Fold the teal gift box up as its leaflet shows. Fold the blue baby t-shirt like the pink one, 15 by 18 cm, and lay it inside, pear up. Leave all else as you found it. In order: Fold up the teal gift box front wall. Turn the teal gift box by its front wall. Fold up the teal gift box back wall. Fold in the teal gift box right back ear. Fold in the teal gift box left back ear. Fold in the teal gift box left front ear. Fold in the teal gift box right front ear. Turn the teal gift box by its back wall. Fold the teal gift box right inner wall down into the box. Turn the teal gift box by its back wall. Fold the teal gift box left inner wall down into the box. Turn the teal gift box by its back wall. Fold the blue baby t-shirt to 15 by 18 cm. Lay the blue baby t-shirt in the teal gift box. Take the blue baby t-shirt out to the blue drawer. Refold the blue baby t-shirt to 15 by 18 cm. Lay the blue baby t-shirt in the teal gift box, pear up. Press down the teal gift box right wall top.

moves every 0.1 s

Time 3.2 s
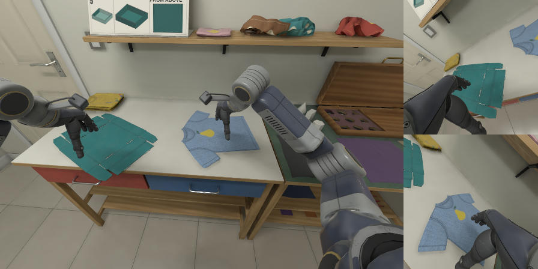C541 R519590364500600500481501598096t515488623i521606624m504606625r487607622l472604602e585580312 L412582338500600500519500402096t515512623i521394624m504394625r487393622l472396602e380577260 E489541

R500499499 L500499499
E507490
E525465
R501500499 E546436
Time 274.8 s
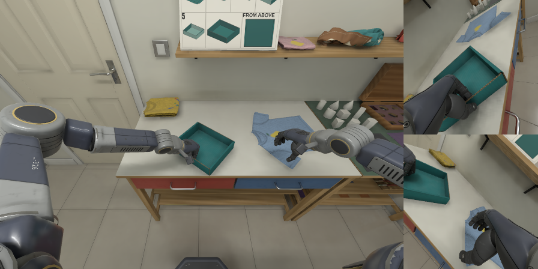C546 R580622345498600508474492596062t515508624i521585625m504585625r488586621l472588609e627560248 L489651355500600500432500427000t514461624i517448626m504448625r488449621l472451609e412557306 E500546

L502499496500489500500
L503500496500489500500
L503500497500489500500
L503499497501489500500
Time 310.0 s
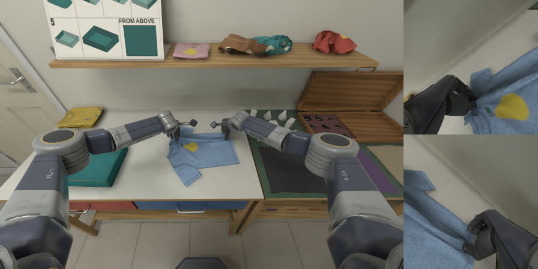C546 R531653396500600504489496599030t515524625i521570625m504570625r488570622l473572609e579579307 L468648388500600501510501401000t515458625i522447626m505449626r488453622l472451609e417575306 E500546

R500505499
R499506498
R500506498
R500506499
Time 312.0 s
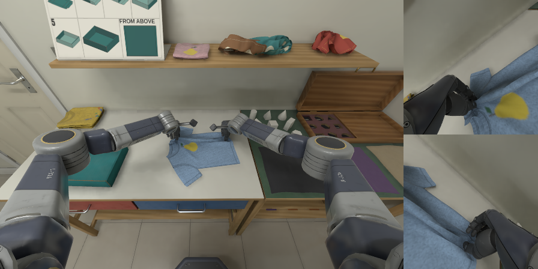C546 R531656397500600505489495599017t514529624i521561626m504561625r487561622l472564609e578581307 L468648388500600501510501401000t515458625i522447626m505449626r488453622l472451609e417575307 E500546

Rt501505500i500495500m500495500r500495500l500494500
Rt501505500i500494500m500495500r500495500l500494500
R500503499t501505500i500494500m500495500r500495500l500494500
Rt500506500i500494500m500495500r500495500l500494500
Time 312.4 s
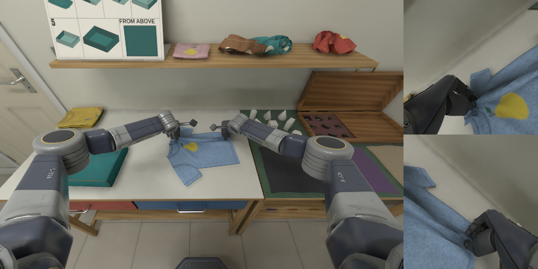C546 R531656397500600505489495599006t515533625i521554626m504555626r487555622l472557609e578581307 L468648388500600501510501401000t515458625i522447626m505449626r488453622l472451609e417575307 E500546

Rt500506500i500494499m500494500r500495500l500494500
Rt500507499i500494498m500494499r500494500l500494500
Rt501506498m500498499
Rt502515495i499492497m501497498
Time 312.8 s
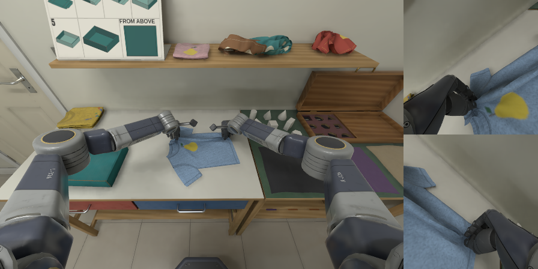C546 R531656397500600505489495599000t514535625i522551626m504550626r487548622l472549610e578581307 L468648388500600501510501401000t515458625i522447626m505449626r488453622l472451609e417575307 E500546

Rt503523492i498488495m501495497
Rt503525490i498486494m501494497
Rm500494497
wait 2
R501501499e498498501
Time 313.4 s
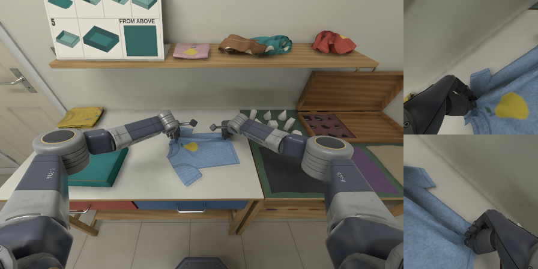C546 R531656397500600505489495599000t514537625i520551626m504550625r487547622l472549610e578581307 L468648388500600501510501401000t515458625i522447626m505449626r488453622l472451609e417575307 E500546

R501498499e499496502
R501495499
R501491498
R500488498
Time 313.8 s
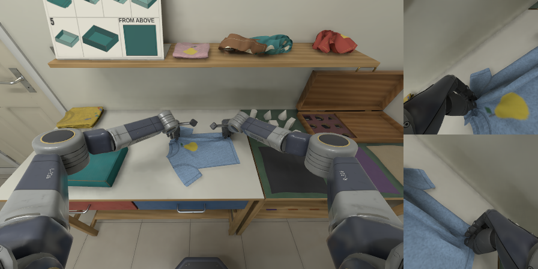C546 R531653396500600505489495599000t514537625i520551626m504550625r487547622l472549610e579579307 L468648388500600501510501401000t515458625i522447626m505449626r488453622l472451609e417575306 E500546

R500487498
R500487498
R500488499
R499493499
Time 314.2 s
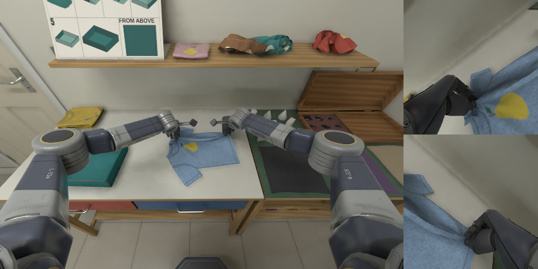C546 R531649396500600505489495599000t514537625i520551626m504550625r487547622l472549610e581577307 L468648388500600501510501401000t515458625i522447626m505449626r488453622l472451609e417575306 E500546

R500497499
hold
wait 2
R500492498501500500500 L500492499502500500500
R501485497502500500500 L499485499503500500500e496490500
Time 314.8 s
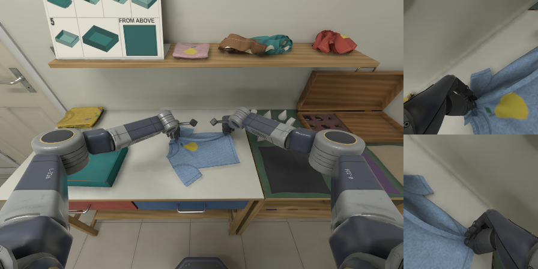C546 R531647396500600506489494599000t514537625i520551626m504550625r487547622l472549610e581576307 L468647388500600502510502401000t515458625i522447626m505449626r488453622l472451609e416574306 E500546

R501482496503501501500 L498482499503500500500
R500482496503501501500e506490499 L498481499503501501500
R501480497503500500500 L499480499504501501500
R500480497503500500500 L499480499504501500500
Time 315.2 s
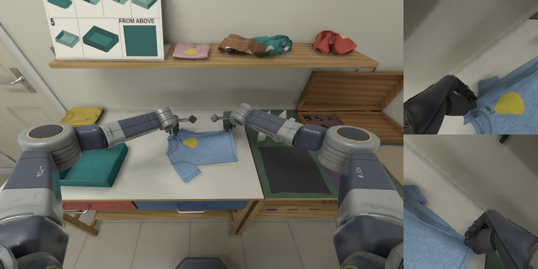C546 R531639396499599510490490599000t514537625i520551626m504550625r487547622l472549610e585572306 L467639388499600507509507401000t515458625i522447626m505449626r488453622l472451609e413569306 E500546

R500480496503501500500 L498480499504500500500
R500478496503501500500 L498478499504500500500
R500478496504501500500 L498478498505501500500
R500478496505501501500e506491498 L498478498505501501500
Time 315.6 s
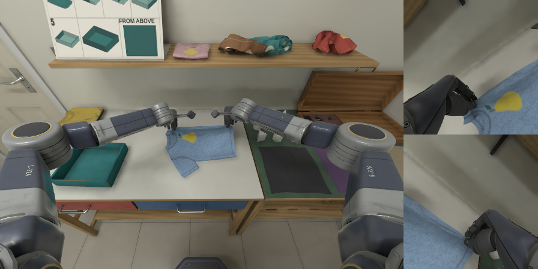C546 R532630395499599515492485598000t514537625i521551626m504550625r487547622l472549610e589568304 L466630388499599514509514401000t515458625i522447626m505449626r488453622l472451609e410566304 E500546

R498478495505501501500e507490497 L498478499505501501500
R499477495505501500500e505491498 L498478499506502500500e495489498
R499477496505501500500e503492499 L498477499506502500500
R498476496506501500500 L498476499506501500500
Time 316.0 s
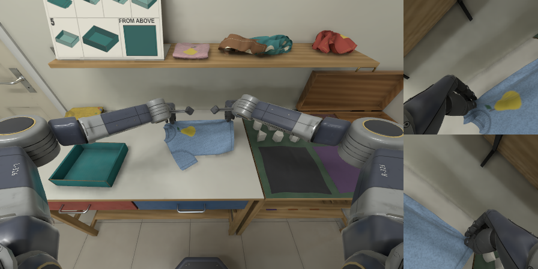C546 R531620393499597523493477597000t514537625i521551626m504550625r487547622l472549610e592564303 L465620388499597522506522403000t515458625i522447626m505449626r488453622l472451609e406561302 E500546

R498478495505501500500 L498477498505501500500
R498477496505501500500 L498477498505501500500
R499477496506501500500 L498477499506501500500
R499478495506501501500e503491499 L499478499506501500500e495492496
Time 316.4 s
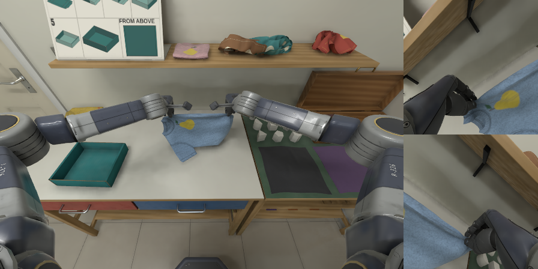C546 R530611392499595531495469595000t514537625i521551626m504550625r487547622l472549610e594561302 L465610389499595530505530405000t515458625i522447626m505449626r488453622l472451609e403558300 E500546

R499478495505502501500 L498478499506501501500e495490496
R499478496505501500500 L498478499506502501500e495493496
R498478496505501500500 L498479499505502500500e497493497
R498479496505501500500 L498479499505501500500
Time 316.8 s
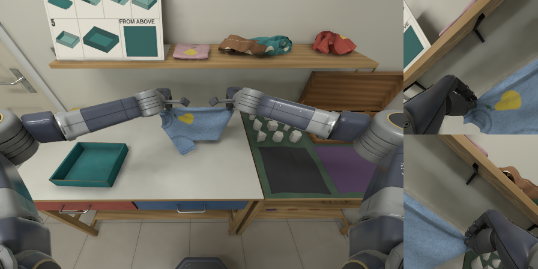C546 R529601391499592539497461592000t514537625i521551626m504550625r487547622l472549610e596557301 L464601389499592538503538408000t515458625i522447626m505449626r488453622l472451609e401554298 E500546

R499480496505501500500 L498479499505501500500
R499480496505501500500 L498480499505501500500
R499481496505501500500 L499481498505501500500
R499482496504501500500 L499482498505501500500e499493498
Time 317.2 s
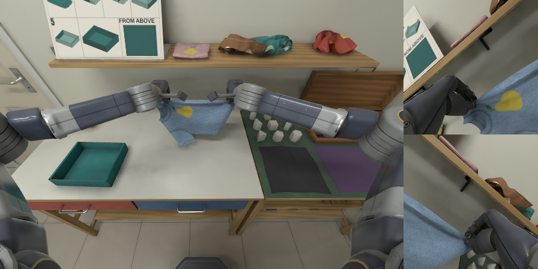C546 R529592390500589546498454589000t514537625i521551626m504550625r487547622l472549610e597555300 L463592389500589545501545411000t515458625i522447626m505449626r488453622l472451609e399552296 E500546

R499482497504501500500 L498482499505501500500
R499484497504501501500 L498484499504501501500
R500491497 L499490499
R500496498 L500497499501500500500
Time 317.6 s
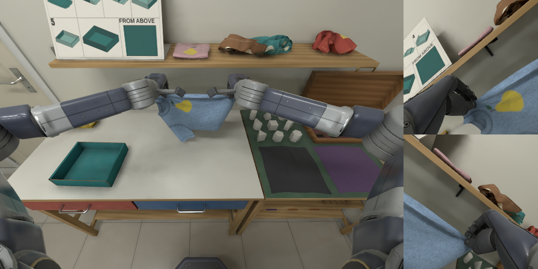C546 R529586390500587550500450587000t514537625i521551626m504550625r487547622l472549610e597554300 L463586389500587550500550413000t515458625i522447626m505449626r488453622l472451609e398549295 E500546

R500499499
L500500499
hold
hold
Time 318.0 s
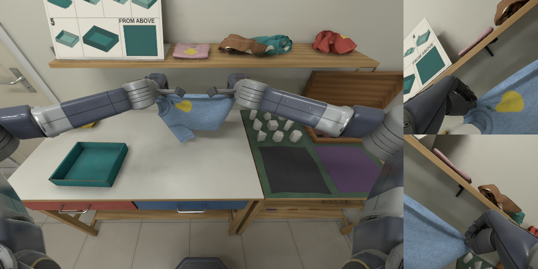C546 R529586390500587550500450587000t514537625i521551626m504550625r487547622l472549610e597553300 L463586389500587550500550413000t515458625i522447626m505449626r488453622l472451609e398550295 E500546

hold
hold
hold
hold
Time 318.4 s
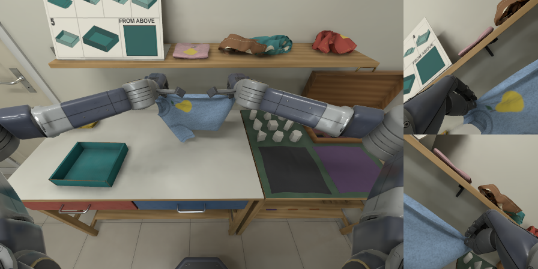C546 R529586390500587550500450587000t514537625i521551626m504550625r487547622l472549610e597553300 L463586389500587550500550413000t515458625i522447626m505449626r488453622l472451609e398550295 E500546

hold
hold
R502505498502502499500e499501501 L503500501502502500500
R505510496504504499500 L507500504503504500500
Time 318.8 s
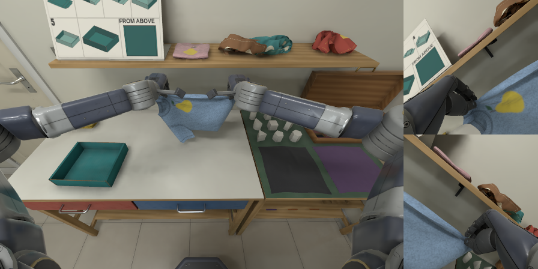C546 R529588389501586552501448586000t514537625i521551626m504550625r487547622l472549610e597554300 L463586390501586552498552414000t515458625i522447626m505449626r488453622l472451609e398550295 E500546

R505513495504504500500 L509501506504505499500
R507514495505505500500 L510501506505505499500
R507515495505506499500 L511502506506505499500
R507516494505506499500 L511502506506505499500
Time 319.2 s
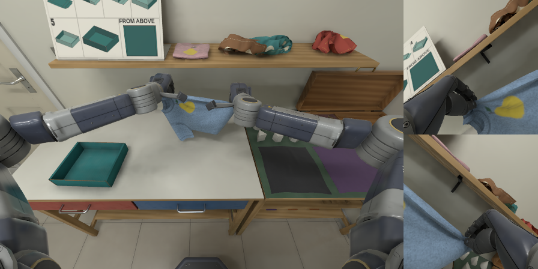C546 R532594388506582557508442581000t514537625i521551626m504550625r487547622l472549610e597560300 L468587394506582557493558419000t514458625i522447626m505449626r488453622l472451609e398555296 E500546

R506516494505506499500e498514501 L510502506506506499500
R507516495505506499500e498513501 L511501507506506499500
R506516495506505499500e497515501 L511502507505506499500
R506516495506505499500e495515502 L510502507505506499500
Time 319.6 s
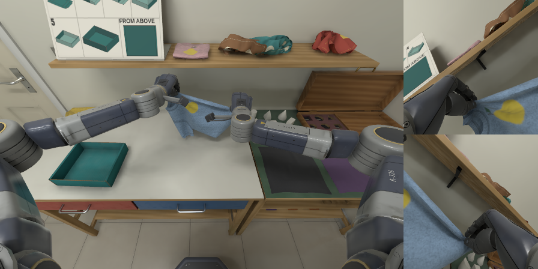C546 R535601386512576563513436575000t514537625i521551626m504549625r487547622l472549610e597566300 L473588398513577563486564424000t514458625i522447626m505449626r488453622l472451609e400561297 E500546

R506515495505506499500 L509500507506505499500
R506515495505506500500 L510501506505505499500
R506514495504505500500 L509501505505505499500m500515492e505510503
R506512496504504499500 L508501504505504500500e504509502
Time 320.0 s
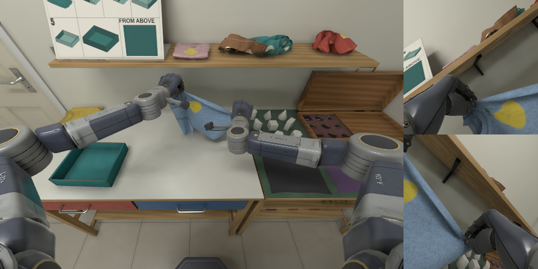C546 R538607385518572567518430569000t514537625i521551626m504549625r487547622l472549610e595572300 L477588401518572567482570431000t514457625i522447626m504449626r488453622l472451609e401566298 E500546

R504506497 L504501502503503500500e504508502
L501499500e502504501
R500499499500501500500 Le502503501
hold
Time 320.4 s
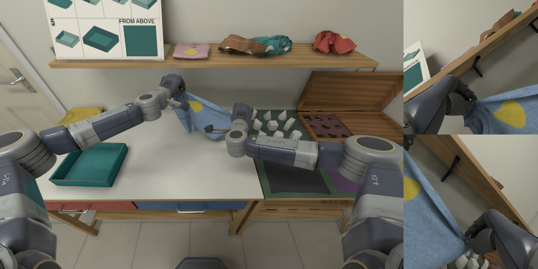C546 R539609384519571568519429568000t514537625i521551626m504549625r487547622l472549610e594574300 L478589402519571568480571432000t514457625i522447626m503449626r488453622l472451609e402569299 E500546

hold
hold
hold
hold
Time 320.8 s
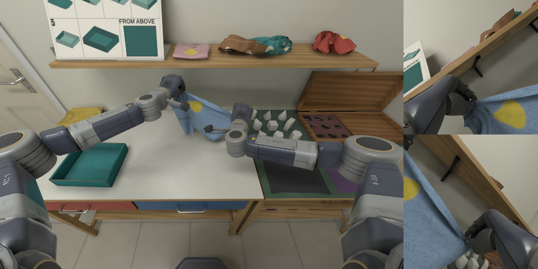C546 R539609384520571568520429568000t514537625i521551626m504549625r487547622l472549610e594574300 L478589402519571568480571432000t514457625i522447626m503449626r488453622l472451609e402569298 E500546

hold
hold
hold
hold
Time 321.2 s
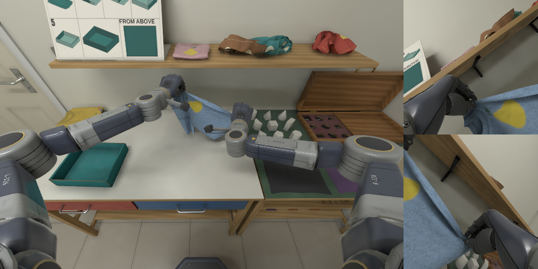C546 R539609384520571568520429568000t514537625i521551626m504549625r487547622l472549610e594574300 L478589402519571568481571432000t514457625i522447626m503449626r488453622l472451609e402569298 E500546

hold
hold
hold
hold
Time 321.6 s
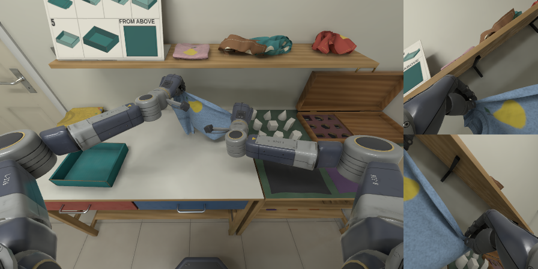C546 R539609384520571568519429568000t514537625i521551626m504549625r487547622l472549610e594574300 L478589402519571568480571432000t514457625i522447626m503449626r488453622l472451609e402569298 E500546

hold
hold
hold
R497494504500497500500 L495499500500498500500
R495489510500495500500 L490499501500495500500
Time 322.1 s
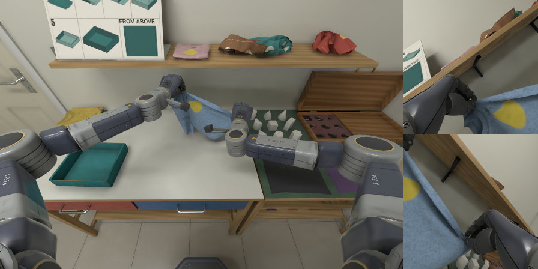C546 R538608385518571568518429568000t514537625i521551626m504549625r487547622l472549610e594574300 L477589402519571568481571432000t514457625i522447626m503449626r488453622l472451609e402569298 E500546

R494487512500495500500 L489499501500495500500
R493488512500495500500 L489499501500495500500
R494487512500495500500 L489498501500495500500
R494487512500495500500e497489504 L489498501500495500500
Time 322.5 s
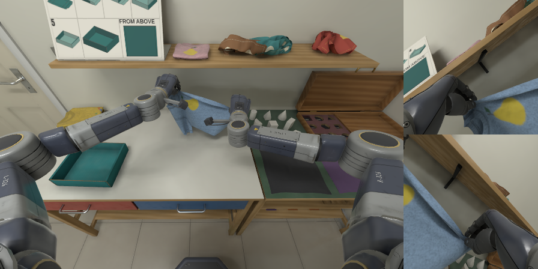C546 R535603391513571569513430570000t514537625i521551626m504549625r487547622l472549610e594570301 L472589403513571569487571430000t514457625i522447626m503449626r488453622l472451609e401570298 E500546

R494487512501495500500 L489498502500495500500
R494488510501495500500 L489499501500495500500e501499501
R496496500499496500500 L492503494500496500500e498501498
R498504491 L496507487499498501500
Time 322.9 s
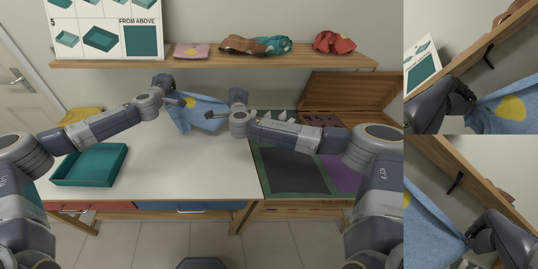C546 R532599395508571570508430571000t514537625i521551626m504549625r487547622l472549610e594567301 L468589403508571570492570429000t514456625i522447626m503449626r488453622l472451609e400570297 E500546

R498507486499499501500 L498509484
R497507486 L498509484499499500500
R498508486498500500500 L498510485498499500500
R498509486498500500500 L497510485
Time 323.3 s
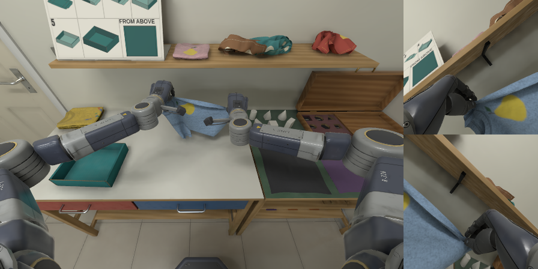C546 R531603390507573568508431572000t514537625i521551626m504549625r487547622l472549610e595569300 L466594396507573568492569428000t514456624i522447626m503449626r488453622l472451609e397573294 E500546

R499510484498499500500e503503498 L498511483498500500500e495504494
R499511482498500500500e503503498 L499512482498500500500e495504494
R499512481498500500500e502505498 L499511481498500500500e495506493
R499512481498500500500e502506497 L499512481497500500500e495507493
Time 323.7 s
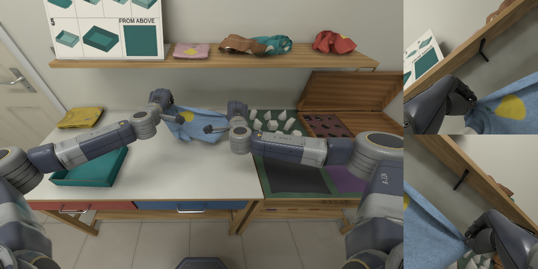C546 R531608382507575566508433574000t514537625i521551626m504549625r487547622l472549610e597571299 L466599389507575566493567426000t514456624i522447626m503449626r488453622l472451609e394575291 E500546

R499512482497500500500e502507497 L498512482e495505493
R499512482497500500500e502507497 L498513482498500501500e494505492
R497514482497500500500e501507498 L497513481497500501500e495506492
R496514482497500500500e499508499 L496513481497500500500e495506491
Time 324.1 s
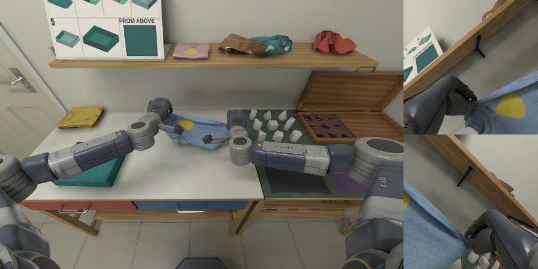C546 R530614375507577563508437577000t514537625i521551626m504549625r487547622l472549610e598574298 L465605381506577564492564423000t514456624i522447626m503449626r488453622l472451609e392578287 E500546

R495514482497500501500e499508499 L496514482497500500500
R496514482497500501500e498508499 L496514482497500501500
R496514482497500500500e498508499 L496514482497500501500
R496514482497500500500e498508499 L496514482497500500500
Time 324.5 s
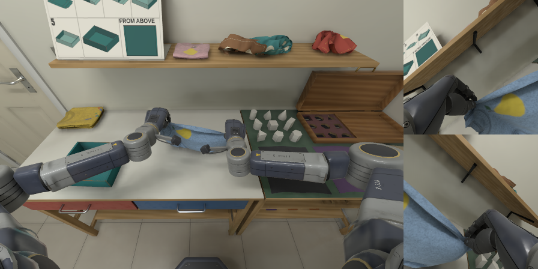C546 R528620367506580559508440580000t514537625i521551626m504549625r487547622l472549610e598577297 L463611374506580560492560421000t514456624i522447626m503449626r488453622l472451609e389580282 E500546

R495514482e498509499 L496514482497500500500
R495513484498500500500e497508500 L495514483497499500500
R495513485497499500500 L494515483497499500500
R495512485497499500500 L495514483498500501500
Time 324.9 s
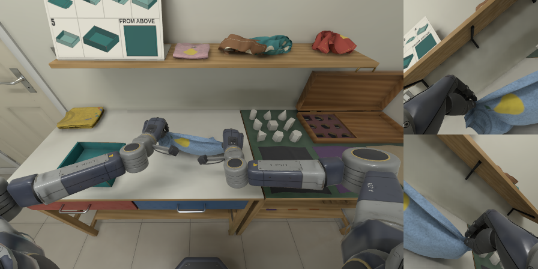C546 R526627360505582556508443582000t514537625i521551626m504549625r487547622l472549610e597581297 L461618366506582556493557418000t514456624i522447626m503449626r488453622l472451609e387583277 E500546

R496512484 L495514483498500501500
R496512485498499500500 L495513484498499500500
R497507491 L497508490
L500503496499500500500
